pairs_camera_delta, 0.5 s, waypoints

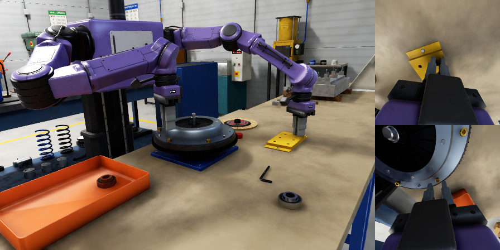R -58 -1 838, 4 96 28, 44 23 -87, 22. L 420 28 1034, 5 96 28, 34 25 -91, 12. Base. Camera 361, -5 -96 -28

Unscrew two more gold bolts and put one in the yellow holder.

L: position x=+0 y=-2 z=-1 grip=+10 | base forward=+0 left=+0 turn_left=+0.0
